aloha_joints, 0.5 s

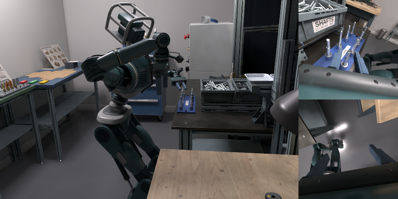R joints -1 107 31 117 -60 107 -144, 309 -368 1098, 0 0 -100, 0 -100 0, 110. L joints 120 129 -130 112 -41 70 -89, 280 371 892, 44 -83 -34, -88 -47 2, 32. Torso joints 332. Base. Camera 575 -1472 1410, -27 91 -30, 96 27 -4
[2.088, 2.248, -2.261, 1.959, -0.721, 1.220, -1.557, 0.29, -0.023, 1.874, 0.544, 2.035, -1.047, 1.865, -2.510, 1.00, 0.332, 0.000, 0.000, 0.000]

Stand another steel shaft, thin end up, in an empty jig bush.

[1.830, 2.071, -1.860, 2.044, -0.735, 1.212, -0.703, 0.29, -0.023, 1.877, 0.545, 2.032, -1.045, 1.866, -2.511, 1.00, 0.331, 0.000, 0.000, 0.000]
